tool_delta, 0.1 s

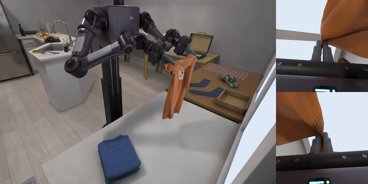R 169 208 618, 76 38 -53, 21 -91 -36, 6. L 326 208 778, 53 38 -76, -36 91 21, 4. Base. Camera 691, 1 51 86, 100 -2 0

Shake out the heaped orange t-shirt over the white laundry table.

R500500500500500500501 L500500500500500500496 B500500500
